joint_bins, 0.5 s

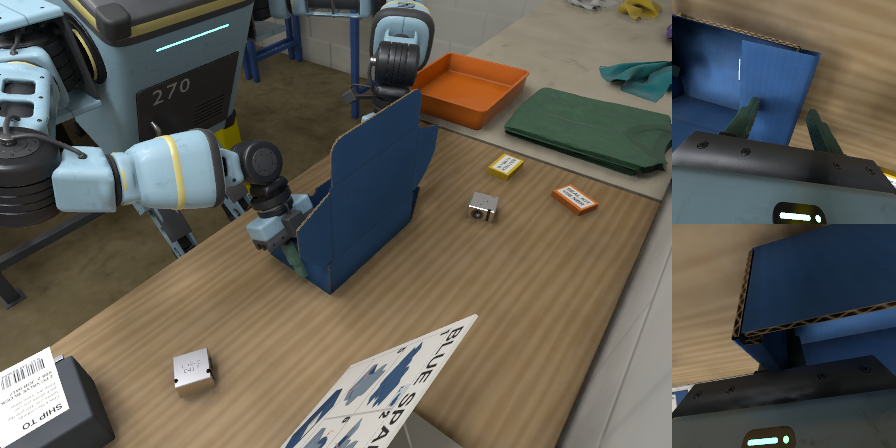R joints 116 33 -107 108 -124 70 -94, 552 -135 24, 43 -1 -90, 2 100 0, 9. L joints 119 31 -95 91 -85 78 -122, 544 109 92, 0 -16 -99, 3 99 -16, 66. Torso joints 389. Base. Camera 937 -479 595, -49 55 -68, 77 64 -4

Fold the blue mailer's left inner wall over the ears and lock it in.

128 128 128 128 128 128 128 0 120 128 128 130 121 115 130 100 128 128 128 128
